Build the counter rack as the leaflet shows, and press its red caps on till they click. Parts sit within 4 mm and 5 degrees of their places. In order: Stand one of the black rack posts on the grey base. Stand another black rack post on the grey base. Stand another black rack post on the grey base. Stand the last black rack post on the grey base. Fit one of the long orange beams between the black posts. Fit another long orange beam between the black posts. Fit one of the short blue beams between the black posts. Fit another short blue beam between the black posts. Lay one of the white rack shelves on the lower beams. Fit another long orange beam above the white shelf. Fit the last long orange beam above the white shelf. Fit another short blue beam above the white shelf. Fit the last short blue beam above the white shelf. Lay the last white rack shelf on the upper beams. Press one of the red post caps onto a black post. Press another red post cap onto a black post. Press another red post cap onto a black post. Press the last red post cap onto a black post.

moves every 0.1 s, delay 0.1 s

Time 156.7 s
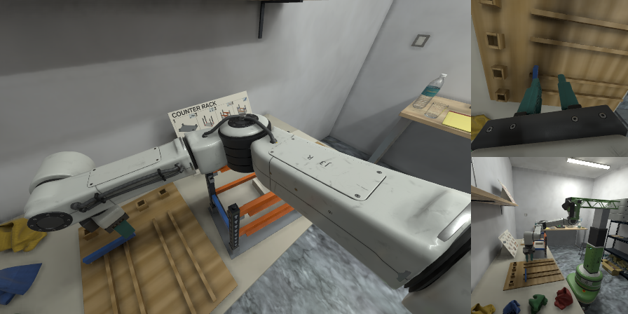C543 R416626297501600500578499437032e500556308 E463543

R460524492501519501500e463512463
R469519495500515501500e471509468
R480515497500510501500
R490508500
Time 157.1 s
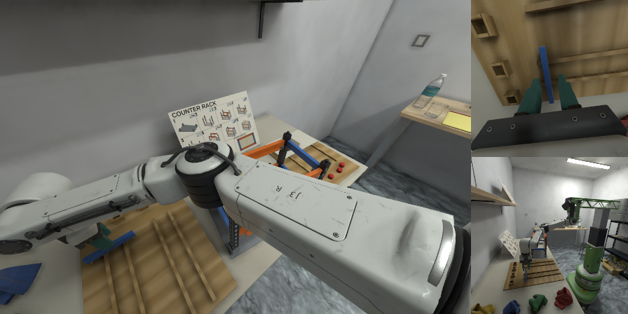C543 R403635295501600500562499421032e487560294 E463543

hold
R500500500
hold
hold
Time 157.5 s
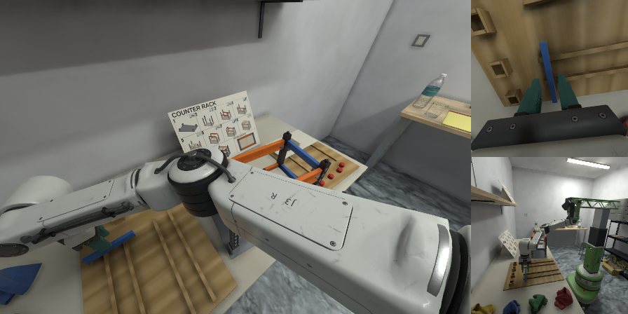C543 R402636295500600500561500421032e486561293 E463543

R500509500500501500500
R499521499
R499525498
R500519500500500500468
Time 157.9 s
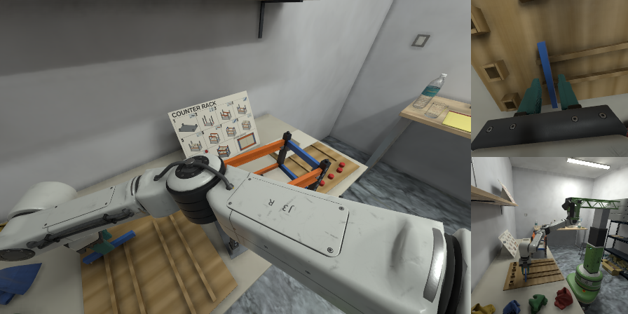C543 R402643294500600500561500421032e485564290 E463543

R501511500
R500504500
hold
hold
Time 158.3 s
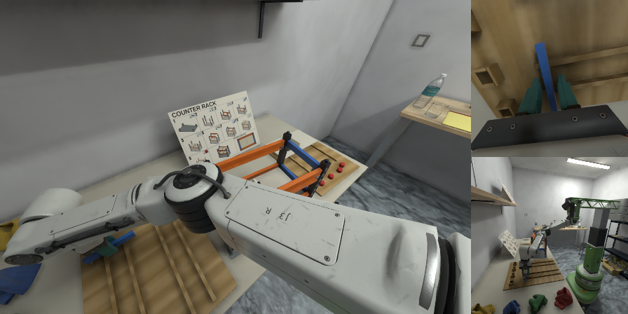C543 R402646294500600500561500421021e485566289 E463543

hold
hold
hold
hold
R500490500
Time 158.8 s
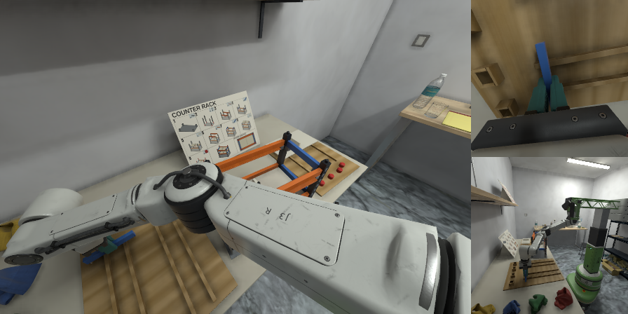C543 R402646294500600500561500421011e485566289 E463543

R501478500
R504473500500498501500e507486517
R508474500500496500500e512485519
R518473501500491500500e518487526
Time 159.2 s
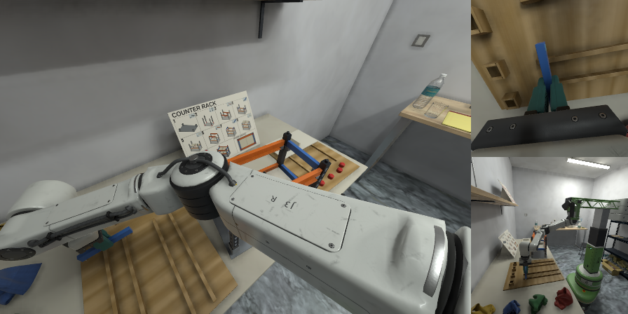C543 R403636294500600500563500422011e488561295 E463543

R527470501499487500500e529486533
R535468502499483501500
R539466502499481500500
R541465502499480500500
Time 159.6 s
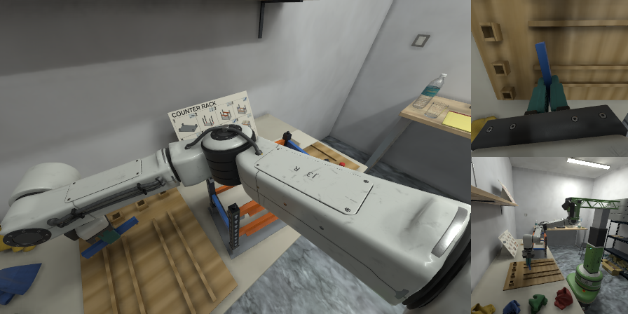C543 R417623295498600500579501439011e502555309 E463543

R542465503499479500500
R542466505499478500500e536480524
R541466506498477499500e536477521
R541466507498476499500
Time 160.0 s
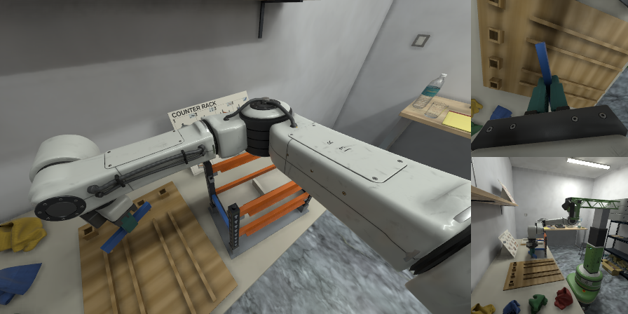C543 R437607297499600498596500470011e519547320 E463543

R541466508499476500500
R541466509499476500500
R541467510498476499500
R542468510498476499500
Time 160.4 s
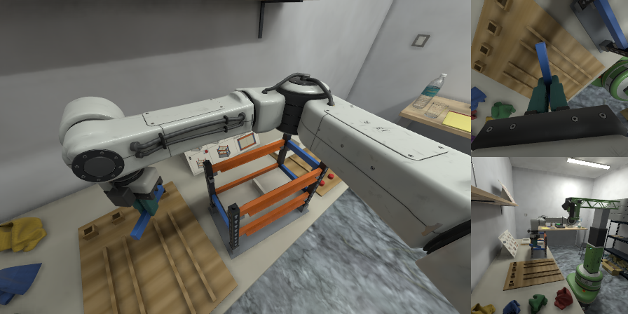C543 R452595300500600496600500501011e535540325 E463543

R542468511499477500500e539482507
R543470512499479500500e541482505
R544472513499480499500
R546478514499484499500
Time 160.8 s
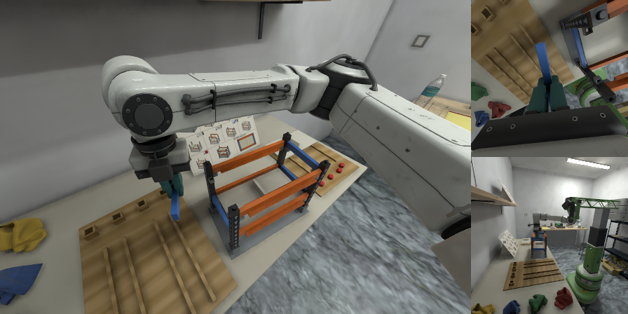C543 R470583305501600495595500532011e553535328 E463543

R546483515499488499500
R541492514499491499500e543487496
R533501512499493499500e537482494
R521509507499496500500
